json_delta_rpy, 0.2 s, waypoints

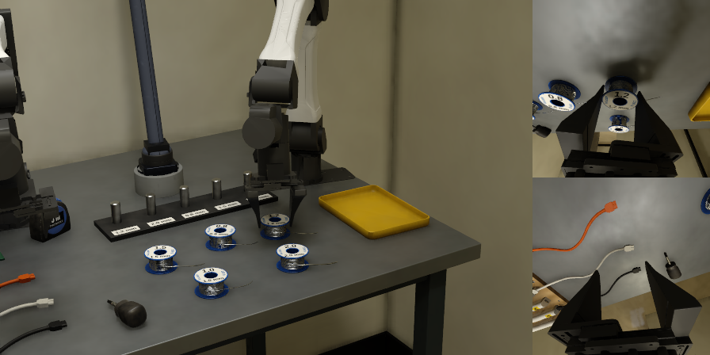R 399 -294 120, 1 6 -100, 1 100 6, 75. L 285 154 23, 26 -7 -96, 26 97 0, 54. Camera 1683 -306 688, -89 28 -37, 31 95 -2

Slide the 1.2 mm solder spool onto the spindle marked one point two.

{"right": {"position": {"x": 0.0, "y": 0.1, "z": 0.0}}, "left": {"position": {"x": 0.8, "y": -2.8, "z": 18.3}, "rotation": {"roll": -0.2, "pitch": -0.2, "yaw": -0.4}, "grip": 0.58}}
